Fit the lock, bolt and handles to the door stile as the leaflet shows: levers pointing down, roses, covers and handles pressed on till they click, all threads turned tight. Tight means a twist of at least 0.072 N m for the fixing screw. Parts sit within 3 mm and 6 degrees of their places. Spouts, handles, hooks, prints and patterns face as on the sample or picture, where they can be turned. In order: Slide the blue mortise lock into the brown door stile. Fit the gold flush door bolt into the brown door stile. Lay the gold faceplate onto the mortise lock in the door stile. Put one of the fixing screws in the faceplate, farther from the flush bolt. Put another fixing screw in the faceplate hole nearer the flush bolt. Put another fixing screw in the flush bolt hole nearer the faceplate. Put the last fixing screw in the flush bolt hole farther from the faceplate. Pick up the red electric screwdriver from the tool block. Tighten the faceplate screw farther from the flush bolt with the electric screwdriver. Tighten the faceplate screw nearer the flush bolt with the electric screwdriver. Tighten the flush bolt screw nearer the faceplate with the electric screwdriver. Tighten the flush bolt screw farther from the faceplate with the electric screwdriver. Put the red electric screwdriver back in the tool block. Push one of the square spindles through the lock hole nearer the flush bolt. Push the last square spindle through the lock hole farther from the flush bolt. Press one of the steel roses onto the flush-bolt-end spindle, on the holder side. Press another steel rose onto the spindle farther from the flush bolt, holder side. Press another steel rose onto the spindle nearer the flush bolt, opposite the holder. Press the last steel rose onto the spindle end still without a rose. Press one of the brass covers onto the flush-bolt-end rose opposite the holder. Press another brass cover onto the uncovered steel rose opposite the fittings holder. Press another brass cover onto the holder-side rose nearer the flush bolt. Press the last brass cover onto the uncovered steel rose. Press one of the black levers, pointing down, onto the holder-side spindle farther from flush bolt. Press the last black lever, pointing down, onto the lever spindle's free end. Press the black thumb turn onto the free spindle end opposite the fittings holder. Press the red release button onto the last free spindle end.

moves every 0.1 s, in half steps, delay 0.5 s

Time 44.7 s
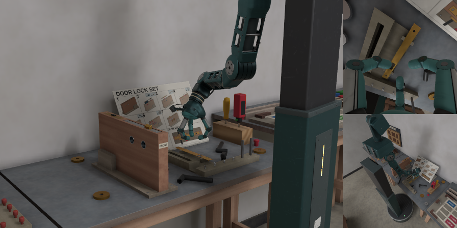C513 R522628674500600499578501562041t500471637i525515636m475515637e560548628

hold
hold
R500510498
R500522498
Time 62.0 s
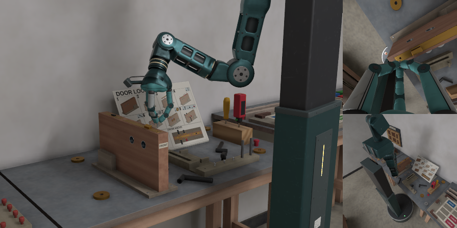C513 R487584589501600501536499593004t500490652i509505652m491505652e555549608

R496514502
R498512502
R498512502
R500512500
hold
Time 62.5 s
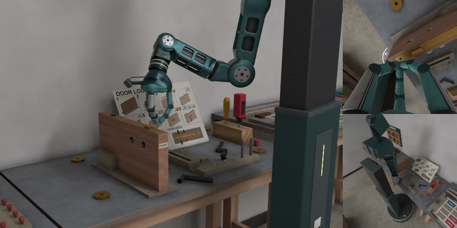C513 R487585589500600500537500593004t500490652i509505652m491505652e556549608

hold
hold
R500504500
R500508500
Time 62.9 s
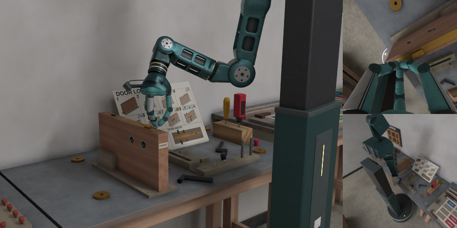C513 R487587590500600500537500593004t500490652i509505652m491505652e556549608

R500510500
R500508500t500505498i492496496m508495496
R500506500t500502499i497499499m503498499
Rt500499500i501500500m499500500
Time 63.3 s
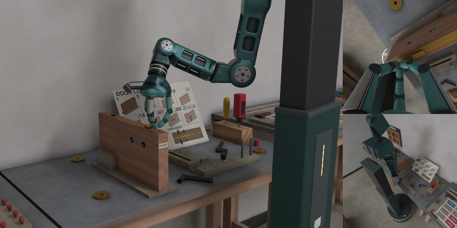C513 R487588589500600500537500593004t500490652i509505652m491505652e556550608

Ri501501500m499501500
Rt500498499i501501499m499501499
Rt500498499i502501499m498501499
Rt500496500i503502500m497502500
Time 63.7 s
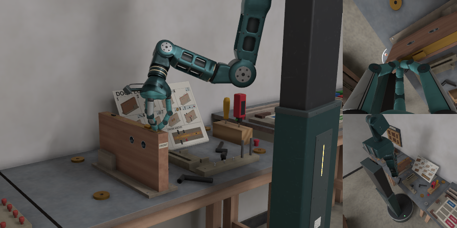C513 R487590589500600500537500593004t500490652i509505652m490506652e557550608

hold
R500498500
R500488500t500498500
R502478502i502501500
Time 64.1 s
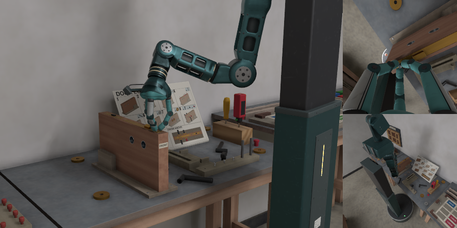C513 R487590589500600500537500593008t500488652i511506652m489507652e557550608

R513468511500498500500
R528466522498496500500
R549488543496494498500
R566516562496494496500
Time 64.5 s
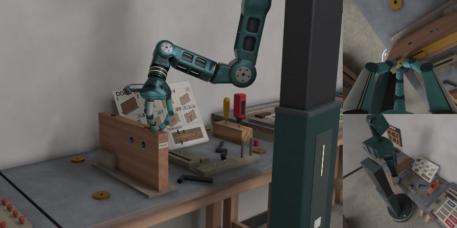C513 R487590589500600500537500593015t500485652i513508652m486508652e557550608

R575540569496494496500m499501500
R573550567496494496500
R571558563496496496500
R566562562496496496500
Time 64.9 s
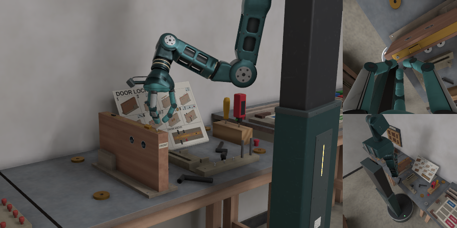C513 R490584592500600499535501594017t500483652i515509652m486508652e558550608

R566566560496496498500
R564568562498498498500
R565566564500500498500
R563564566
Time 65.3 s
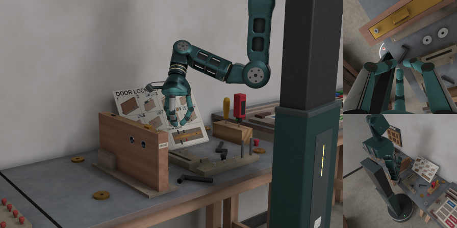C513 R505592606502600495531504595018t500483652i515509652m485509652e570550608

R565564564504502500500
R566562562506506500500
R564560554510508501500
R557556542512508503500
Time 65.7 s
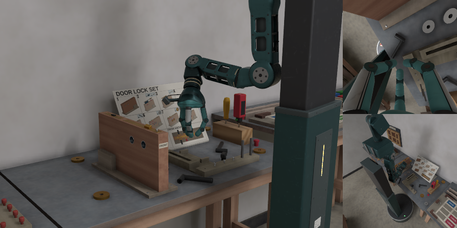C513 R519606618503600491530507595018t500483652i515509652m485509652e576550603

R540546527512506503500
R521534517510504501500
R509520507508502499500
R502510502
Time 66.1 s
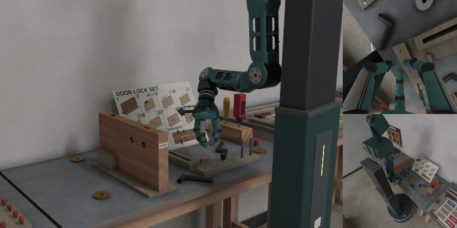C513 R533619631502600493533506594018t500483652i515509652m485509652e575550599

hold
R500502500
hold
hold
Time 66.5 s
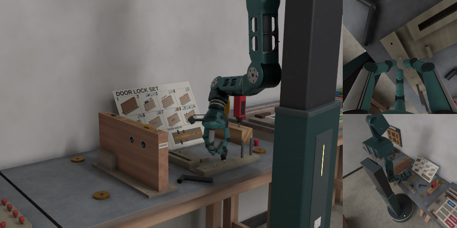C513 R540627636499600499536501593018t500483652i515509652m485509652e574549597

hold
R500512500
R500524500498502500500
R500534500
R500536500
R500534500
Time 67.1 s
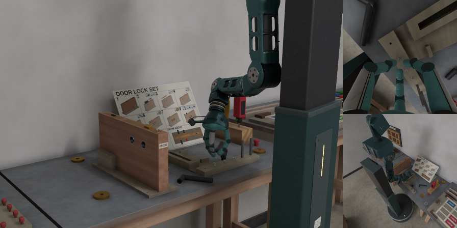C513 R540628636500600501536499593018t500483652i515509652m485509652e574549596

R500526498t500502500i498499500m502499500
R500514498t500504500i496498500m504498500
R500506500
Rt500504500i496498500m504498500
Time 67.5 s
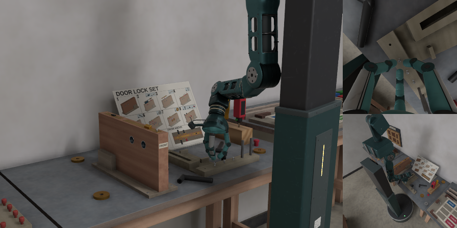C513 R540633636500600500537500593018t500483652i515509652m485509652e573550598

Rt500504500i496498500m504498500
Ri496498500m504498500
Rt500500501i499500500m501500500
Rt500502498i495497497m505497497
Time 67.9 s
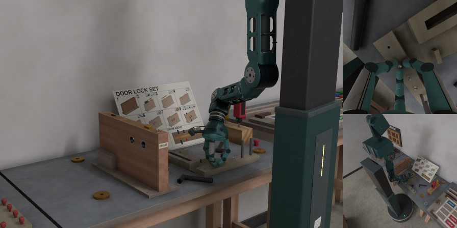C513 R540638636500600500537500593014t500485652i514508652m486508652e572550600

Rt500506497i491495495m509495495
R500500500t500508495i489494493m511494493
R500490500i490494494m510494494
R498476500
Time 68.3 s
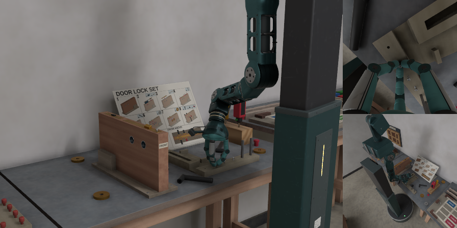C513 R540638636500600500537500593007t500489652i510506653m490506653e572550600

R490462499500498498500
R478452498498494496500
R452444495498488494500
R427440495498484494500
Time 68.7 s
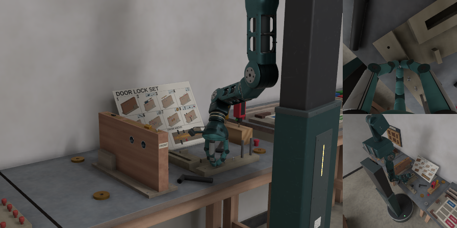C513 R540638636500600500537500593004t500489652i509505652m491505652e572550600

R411438492498482496500
R405440489498484496500
R403440485498488498500
R402440481500490498500
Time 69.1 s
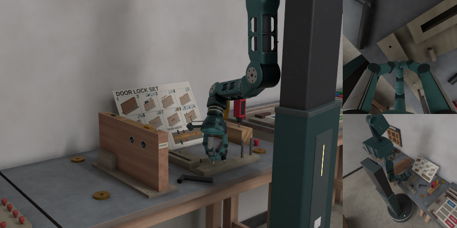C513 R538631635501600499536500593004t500489651i509505652m491505652e574550599

R405436483500494498500
R407436484502498498500
R409434488504502498500
R409432490504506498500
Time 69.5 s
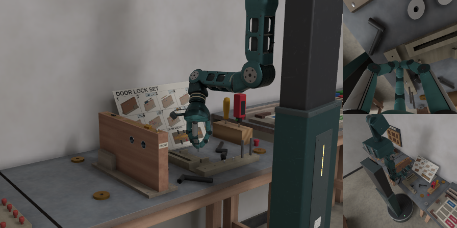C513 R521619634505600499524500597004t500489651i509505652m491505652e570550607

R409430492504508500500
R411430492504510502500i492494495m509494495
R409432492502512506500i492494495m509494495
R407438490501514508500i492494495m509493495
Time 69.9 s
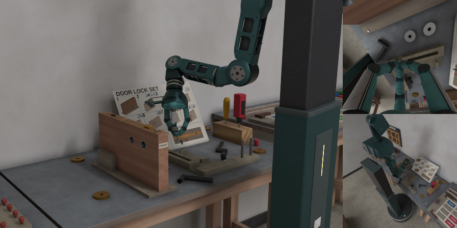C513 R502606630507600500520499598004t500490651i509505652m491505652e558549614

R409454488499514508500i492494495m509493495
R415472486497514510500t500507497i492494495m509493494
R437496488495510510500i492494495m509493494
R464514495496506506500i492494495m509493494
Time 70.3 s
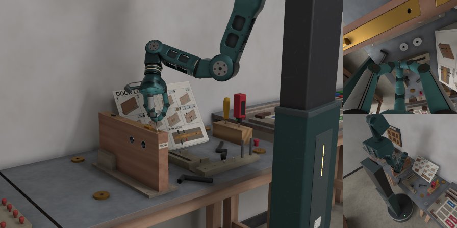C513 R483592629508600503525495597004t500490651i509505652m491505652e542546619

R486518499498504504500i492493494m508493494
R496510500i492493494m508493494
Ri492493495m508493495
R500502500t500508496i492493495m508493495
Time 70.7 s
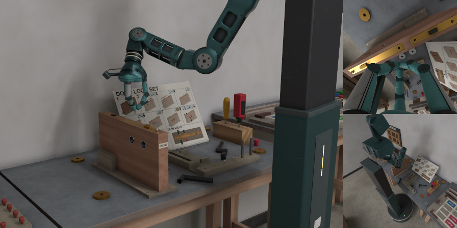C513 R464582626503600502534497594004t500490651i509505652m491505652e529540621

R500502500i492493495m508493495
Ri492493495m508493495
Ri492493495m508493495
Ri492493495m508493495
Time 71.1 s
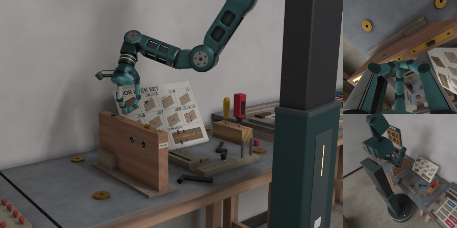C513 R459584625500600500538500593004t500489652i509505651m491505652e527539621

Ri492493495m508493494
R502504500i492493495m508493494
R502510498i492493495m508493495
R502512498i492493495m508493495
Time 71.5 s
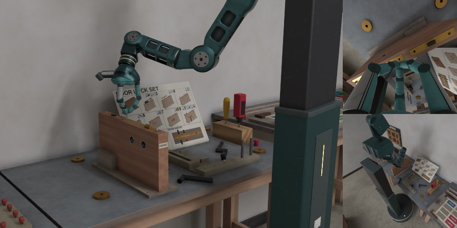C513 R459585625500600500538500593004t500490652i509505652m491505652e527539621

R500512498i492493495m507493495
R500512500i492493495m508493495
R500510500i492493495m508493495
R502506500i492493495m508493495
Ri492493495m508493495
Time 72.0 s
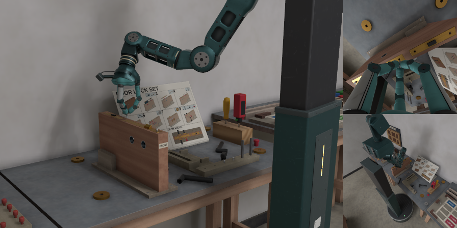C513 R459585625500600500538500593004t500490652i509505652m491505651e528539621

R500500500i492493495m508493495
Ri493493495m508493495
Ri493493495m508493495
R500504500i493493495m508493495
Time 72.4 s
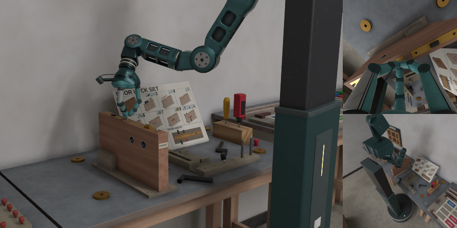C513 R459588625500600500538500593004t500490652i509505652m491505652e528539621

R500508500t500508496i493493495m508493495
R500510500i493493495m508493495
R500508500t500506497i494494496m506494496
Rt500502499i498498499m502498499
R502502500t500499500i501500500m499500500
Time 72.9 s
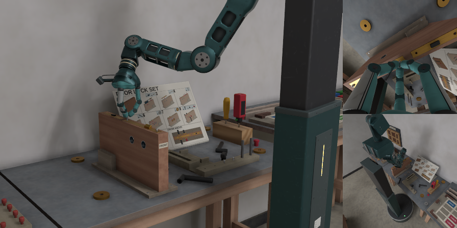C513 R459588625500600500538500593004t500490652i509505652m491505652e528539621

Rt500498500
Rt500498500i501501500m499501500
Rt500498500i502501500m498501500
Rt500498500i503501500m497501500
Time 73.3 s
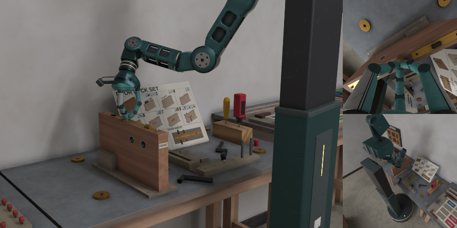C513 R459590625500600500538500593004t500490652i509505652m491505652e528539621

Rt500498500
Rt500498500i502501500m498501500
Rt500498500i502501500m498501500
R500498500
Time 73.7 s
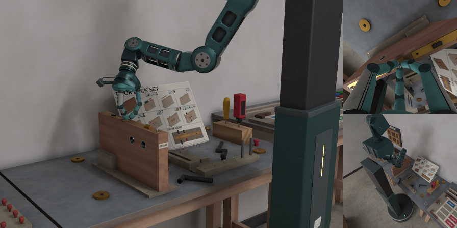C513 R460590625500600500538500593008t500487652i511506652m489506652e529540621

R500488500
R502476500t500499500
R518470505496502500500
R541472511492504501500
R574494521490506501500
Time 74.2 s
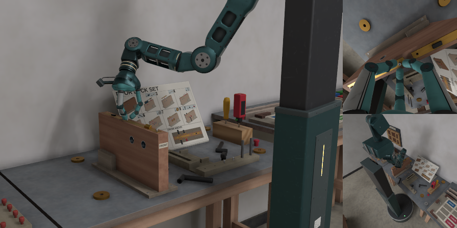C513 R460590625500600500538500593015t500484652i514508652m486508652e529540621

R596520527490508501500
R606538527490508499500
R606544525492508499500
R606548521492510499500
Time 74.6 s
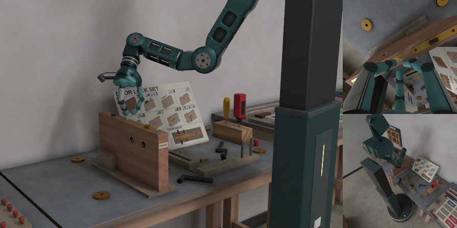C513 R462585625500600499539501592017t500483652i514508652m486508652e529540621

R604550521494510498500
R602550519496510498500
R602550521496512498500
R602552523498516498500
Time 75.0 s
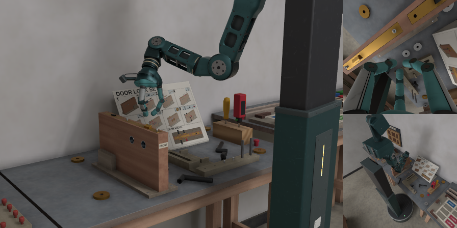C513 R481589630499600491543508590017t500483652i514508652m486508652e544546621

R602552525502518496500
R602554523504518496500
R600554523506520496500
R600554523508522493500
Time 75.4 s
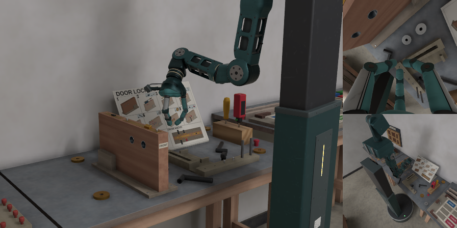C513 R502600634498599487550512586017t500483652i514508652m486508652e560550615

R598554521508524493500
R593554518512524493500
R583554512514524495500
R561546506514518495500
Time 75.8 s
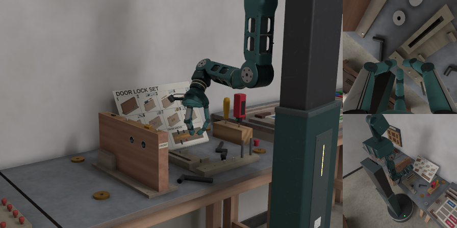C513 R523610639497599487561512579017t500483652i514508652m486508652e570550606

R536536504512512497500
R516522503
R506512504
R500506502
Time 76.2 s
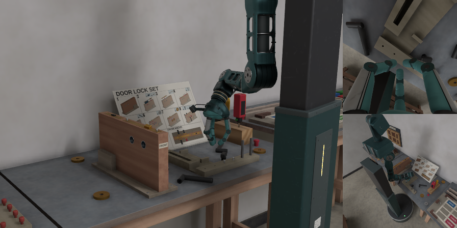C513 R543621643499600493573505568017t500483652i514508652m486508652e571550597

hold
hold
hold
R500512500
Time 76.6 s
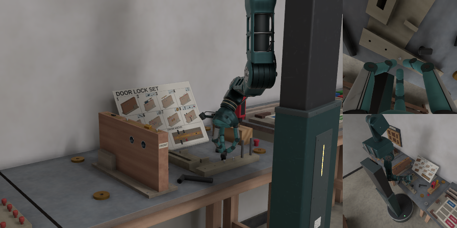C513 R550628644499600500578501562017t500483652i514508652m486508652e570549593

R500526500500502498500
R500534500
R500536500
R500532500502500500500
R500526498t500501500i498499500m502499500
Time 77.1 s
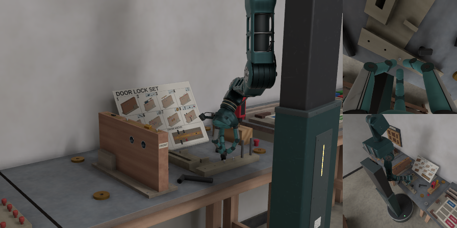C513 R550628644500600500578500562017t500483652i514508652m486508652e570549593

R500516498t500504500i496498500m504498500
hold
Rt500504500i496498500m504498500
Rt500504500i496498500m504498500
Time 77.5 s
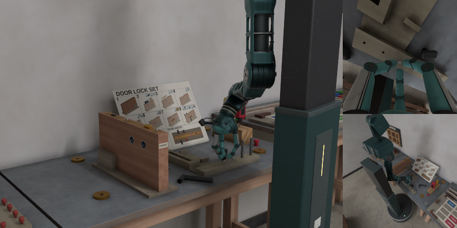C513 R550635644501600500579500562017t500483652i514508652m486508652e570549595

Ri496498500m504498500
R500502500t500500499i499499499m501499499
Rt500503498i495497496m505497496
Rt500507496i491495494m509495494
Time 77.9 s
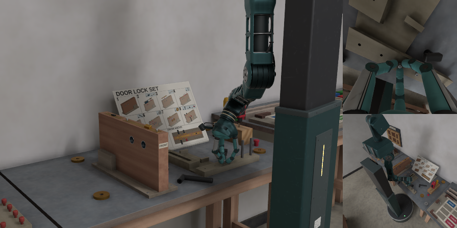C513 R550638643501600500579499562010t500486652i512507652m488507652e570550596

Rt500508496i490494494m510494494
Ri491495495
R500494500
R500482500m508495495
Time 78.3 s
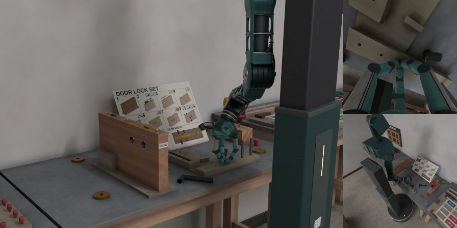C513 R550638644501600500579499562006t500488652i510506653m490506653e570550596

R494468500498498500500
R482458499496496498500
R460450499494492498500
R434444501494486496500
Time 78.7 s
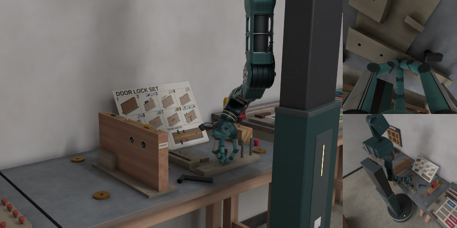C513 R550638643501600500579499562004t500489651i509505651m492505651e570550596

R412442502494482498500
R400444499494482500500
R397446495494484502500
R395448493494486502500
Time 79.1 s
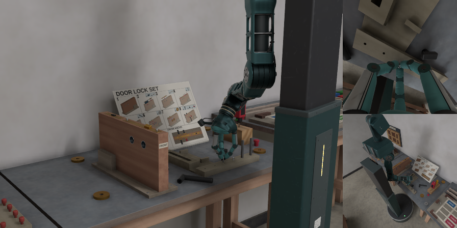C513 R548633644501600499578500563004t500489651i509505651m492505651e570549595

R395448491496488502500
R395446489500490500500
R399444489
R399442491502498502500
